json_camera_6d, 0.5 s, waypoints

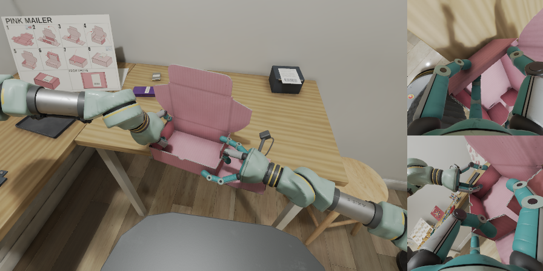R 30 44 565, -88 -34 34, 11 55 83, 94, tips 0 27 97, 64 30 147, -58 33 146. L -138 9 648, 17 28 95, 32 -92 21, 46, tips 0 70 146, 16 -7 147, -6 0 144. Base. Head 8 48. Camera 1341, 0 -67 -75
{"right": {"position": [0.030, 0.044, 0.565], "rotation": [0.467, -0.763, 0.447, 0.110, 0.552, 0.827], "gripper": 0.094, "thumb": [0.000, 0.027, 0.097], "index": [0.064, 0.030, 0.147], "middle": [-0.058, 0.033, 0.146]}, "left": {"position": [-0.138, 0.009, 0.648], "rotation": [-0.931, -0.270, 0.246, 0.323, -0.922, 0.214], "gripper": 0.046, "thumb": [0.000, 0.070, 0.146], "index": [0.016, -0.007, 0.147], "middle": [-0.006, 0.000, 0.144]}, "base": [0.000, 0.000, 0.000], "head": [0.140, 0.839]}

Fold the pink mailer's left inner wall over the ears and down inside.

{"right": {"position": [0.030, 0.049, 0.569], "rotation": [0.468, -0.744, 0.476, 0.101, 0.581, 0.808], "gripper": 0.102, "thumb": [0.000, 0.027, 0.100], "index": [0.068, 0.048, 0.143], "middle": [-0.058, 0.033, 0.146]}, "left": {"position": [-0.138, 0.013, 0.655], "rotation": [-0.932, -0.266, 0.245, 0.326, -0.911, 0.252], "gripper": 0.033, "thumb": [0.000, 0.069, 0.149], "index": [0.004, -0.004, 0.143], "middle": [0.002, 0.000, 0.139]}, "base": [0.000, 0.000, 0.000], "head": [0.141, 0.839]}
